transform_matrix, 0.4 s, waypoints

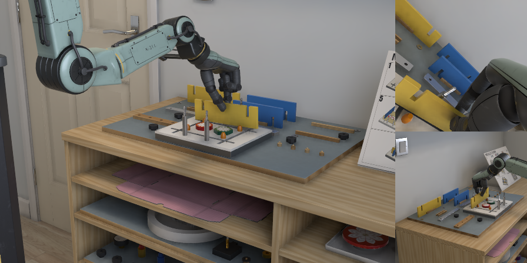R 609 25 103, 14 -20 -97, 99 6 13, 0, tips 19 44 148, 22 66 150, 8 54 76, -13 52 68. Base. Camera -442 -1012 495, 64 70 -31, 74 -68 0
matrix: -0.036 0.989 0.140 0.609 0.978 0.064 -0.200 0.025 -0.207 0.130 -0.970 0.103; gripper: 0.000; thumb: 0.019 0.044 0.148; index: 0.022 0.066 0.150; middle: 0.008 0.054 0.076; ring: -0.013 0.052 0.068
base: 0.000 0.000 0.000

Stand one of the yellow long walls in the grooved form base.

matrix: -0.038 0.989 0.140 0.609 0.978 0.065 -0.197 0.027 -0.204 0.129 -0.970 0.095; thumb: 0.021 0.056 0.145; index: 0.024 0.055 0.146; middle: 0.008 0.053 0.076
